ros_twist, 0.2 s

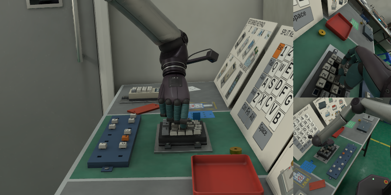R 587 -121 34, 0 -1 -100, -29 -96 1, 5, tips 18 32 107, 18 60 108, 6 45 62, -11 42 56, -22 42 51. Base. Camera 315 -970 341, 21 95 -24, 97 -23 -5

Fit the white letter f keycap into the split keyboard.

twist: {linear: {x: 0.001, y: 0.000, z: -0.002}, angular: {x: 0.00, y: 0.00, z: 0.00}}
gripper: {position: 0.000}
thumb: {thumb_x: 0.000, thumb_y: 0.000, thumb_z: 0.000}
index: {index_x: 0.000, index_y: 0.000, index_z: 0.000}
middle: {middle_x: 0.000, middle_y: 0.000, middle_z: 0.000}
ring: {ring_x: 0.000, ring_y: 0.000, ring_z: 0.000}
little: {little_x: 0.000, little_y: 0.000, little_z: 0.000}
cmd_vel: {linear: {x: 0.000, y: 0.000}, angular: {z: 0.00}}
